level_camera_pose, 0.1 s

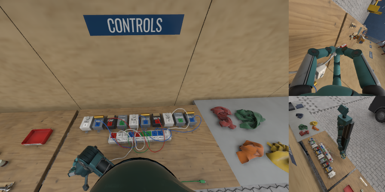R -398 680 91, -82 57 -2, -56 -81 17, 6, tips 0 -14 151, 4 3 148, -13 8 151. Base. Camera 827, 0 72 70, 100 0 0
R401670273418557498444419517006t500500500i500500500m500500500 B500500500

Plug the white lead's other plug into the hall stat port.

R400666281418557500443418491001t500511494i497498499m513488491
